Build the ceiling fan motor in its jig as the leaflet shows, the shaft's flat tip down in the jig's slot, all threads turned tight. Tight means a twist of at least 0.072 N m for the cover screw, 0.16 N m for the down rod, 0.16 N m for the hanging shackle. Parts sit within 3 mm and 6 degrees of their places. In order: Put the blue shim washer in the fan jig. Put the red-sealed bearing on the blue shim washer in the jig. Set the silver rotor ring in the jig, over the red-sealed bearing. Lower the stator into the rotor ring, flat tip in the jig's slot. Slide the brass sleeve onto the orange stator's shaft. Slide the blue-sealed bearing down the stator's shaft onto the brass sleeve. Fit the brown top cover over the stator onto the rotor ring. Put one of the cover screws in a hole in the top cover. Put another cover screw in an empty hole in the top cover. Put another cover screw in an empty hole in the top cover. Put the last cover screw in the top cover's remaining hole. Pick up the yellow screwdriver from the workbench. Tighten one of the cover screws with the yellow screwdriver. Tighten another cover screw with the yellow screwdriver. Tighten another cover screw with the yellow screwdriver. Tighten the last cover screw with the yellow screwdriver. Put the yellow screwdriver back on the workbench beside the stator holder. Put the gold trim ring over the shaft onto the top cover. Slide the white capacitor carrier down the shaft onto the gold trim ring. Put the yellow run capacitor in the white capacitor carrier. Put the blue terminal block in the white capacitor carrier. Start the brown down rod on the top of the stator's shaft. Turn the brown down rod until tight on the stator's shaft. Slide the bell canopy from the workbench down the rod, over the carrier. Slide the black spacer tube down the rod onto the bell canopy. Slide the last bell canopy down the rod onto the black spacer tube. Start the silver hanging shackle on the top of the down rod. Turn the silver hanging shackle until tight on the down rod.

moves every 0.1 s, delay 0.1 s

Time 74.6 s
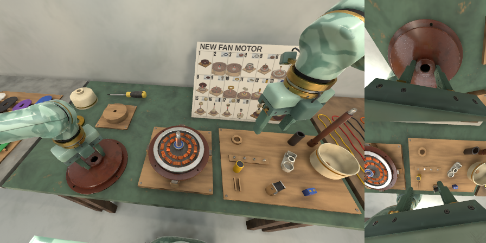C551 R557578306500600500599500517060e620534272 L423620306500600500558500582047e367551263 E506550

R523544498
R510532499
R503513499
hold
hold
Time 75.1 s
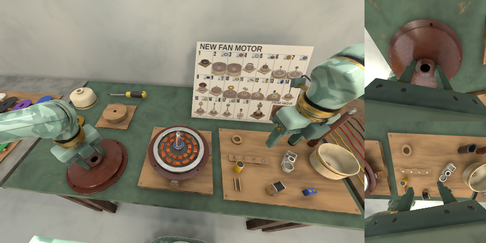C551 R568592305500600500599500517060e627540263 L423620306500600500558500582047e367551263 E506550

R500501500 L502485500500501500500
L506471500500502500500
L515464501500504500500
L525465501500504500500
L531466503500504500500
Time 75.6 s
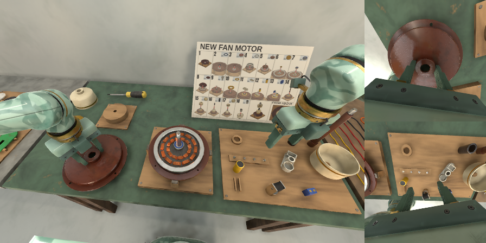C551 R568592305500600500599500517060e627540263 L426610306500600500560500580047e368549265 E506550

L533468503500505500500
L533470503500505500500
L533471502500505500500
L534471503500504500500
L534471503500504500500
